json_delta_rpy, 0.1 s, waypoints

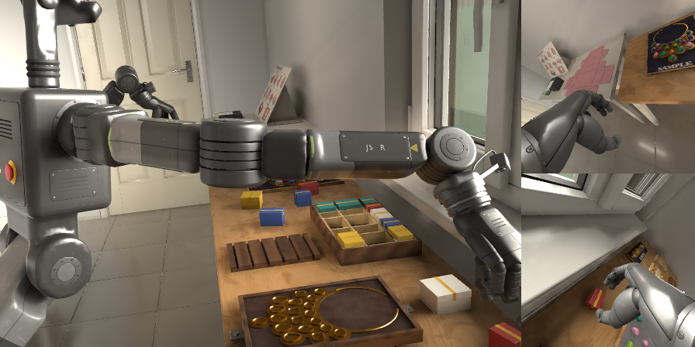R 299 -857 79, 0 0 -100, -28 -96 -1, 47, tips 15 16 124, 24 77 125, 6 78 125, -10 40 66, -21 39 59. L 516 300 173, 0 0 -100, -100 0 0, 47, tips 15 -16 125, 24 -78 125, 6 -78 126, -10 -40 66, -22 -39 59. Base. Camera -340 -1070 466, 65 71 -28, 72 -69 -8

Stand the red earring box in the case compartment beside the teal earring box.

{"right": {"position": {"x": -2.6, "y": -4.8, "z": -7.6}, "rotation": {"roll": -0.4, "pitch": 0.4, "yaw": -1.2}, "thumb": {"thumb_x": 0.1, "thumb_y": -0.1, "thumb_z": 0.0}, "index": {"index_x": 0.0, "index_y": -0.3, "index_z": 0.0}, "ring": {"ring_x": 0.0, "ring_y": 0.9, "ring_z": 0.5}, "little": {"little_x": 0.2, "little_y": 0.0, "little_z": 0.0}}, "left": {"position": {"x": 0.4, "y": 0.2, "z": -0.3}, "rotation": {"roll": -0.1, "pitch": 0.1, "yaw": 0.0}, "grip": 0.50, "thumb": {"thumb_x": 0.0, "thumb_y": -0.1, "thumb_z": 0.0}, "index": {"index_x": 0.0, "index_y": -0.1, "index_z": 0.0}, "ring": {"ring_x": 0.0, "ring_y": 0.0, "ring_z": 0.1}, "little": {"little_x": 0.2, "little_y": 0.4, "little_z": -0.8}}, "base": {"forward": 0.0, "left": -0.1, "turn_left": 0.0}}
